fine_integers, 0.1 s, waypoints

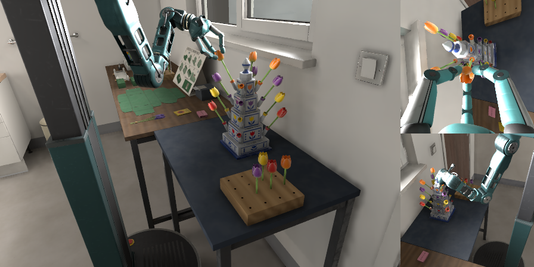R 440 143 403, 49 -39 -78, -67 40 -62, 24, tips 0 -20 152, 17 10 153, -18 10 152. Base. Camera 138 -882 608, 18 87 -46, 97 -23 -7
44008,14287,40336,-13145,24016,-8849,2391,0,-1992,15246,1722,994,15253,-1815,1048,15209,0,0,0

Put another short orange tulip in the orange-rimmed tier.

44479,13908,38995,-13117,23938,-8994,990,0,-1752,15135,1421,852,15131,-1577,884,15099,61,0,-3
